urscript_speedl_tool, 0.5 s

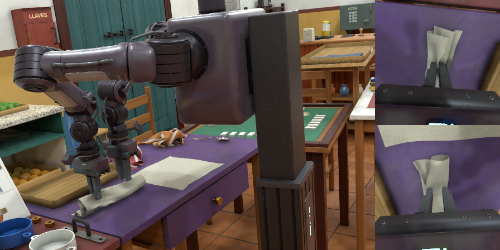R -256 482 1349, 1 100 -1, 81 -2 -58, 18. L -333 499 1255, 1 100 -1, -82 1 58, 6. Base. Camera 1341, -3 24 97, 99 11 0

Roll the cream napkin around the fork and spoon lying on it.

speedl(in_tool([0.005, 0.004, -0.013, 0.03, 0.01, 0.00]), a=5) # right
rq_move(116) # right
speedl(in_tool([0.002, 0.006, 0.034, -0.03, 0.00, 0.02]), a=5) # left
rq_move(241) # left
set_base([0.000, 0.000, 0.000])
